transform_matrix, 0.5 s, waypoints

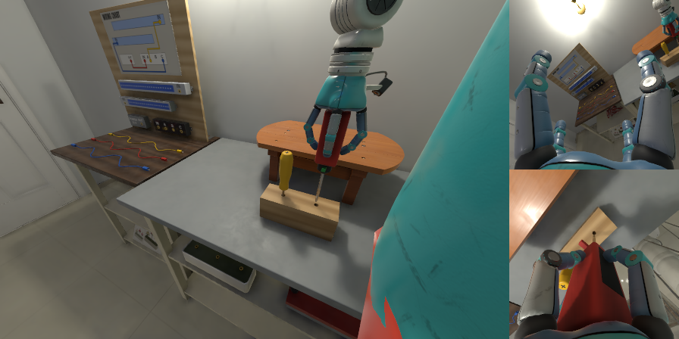R 230 -404 226, -1 1 -100, -24 97 1, 35, tips 0 -24 123, 24 0 122, 0 25 122, -25 0 122. L 450 348 578, 34 -94 -7, -94 -34 5, 126, tips 0 73 123, 73 0 123, 0 -73 123, -73 0 123. Base. Head -49 31. Camera 135 -68 366, 56 -64 -52, -75 -66 0
right matrix: -0.971 -0.240 -0.012 0.230 -0.240 0.971 0.008 -0.404 0.009 0.010 -1.000 0.226; gripper: 0.035; thumb: 0.000 -0.024 0.123; index: 0.024 0.000 0.122; middle: 0.000 0.025 0.122; ring: -0.025 0.000 0.122
left matrix: 0.068 -0.938 0.340 0.450 -0.050 -0.343 -0.938 0.348 0.996 0.047 -0.070 0.578; gripper: 0.126; thumb: 0.000 0.073 0.123; index: 0.073 0.000 0.123; middle: 0.000 -0.073 0.123; ring: -0.073 0.000 0.123
base: 0.000 0.000 0.000
head: -0.849 0.550

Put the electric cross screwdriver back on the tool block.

right matrix: -0.971 -0.240 -0.011 0.229 -0.241 0.971 0.007 -0.406 0.009 0.009 -1.000 0.217; gripper: 0.020; thumb: 0.000 -0.001 0.110; index: -0.008 0.004 0.103; middle: -0.001 -0.009 0.102; ring: 0.008 0.004 0.102
left matrix: 0.068 -0.938 0.340 0.450 -0.050 -0.343 -0.938 0.348 0.996 0.046 -0.070 0.578
base: 0.000 0.000 0.001
